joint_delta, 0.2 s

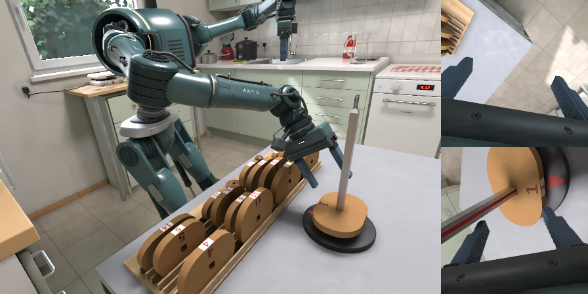R joints 73 48 -93 88 43 -62 -12, 600 -314 110, 53 -22 -82, -75 31 -58, 76. L joints 103 41 -86 97 102 -101 58, 463 176 343, 0 0 -100, 0 100 0, 110. Torso joints 417. Base. Camera 517 -852 433, -29 86 -41, 96 28 -8

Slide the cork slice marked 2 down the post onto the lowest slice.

R530510518514602450443483
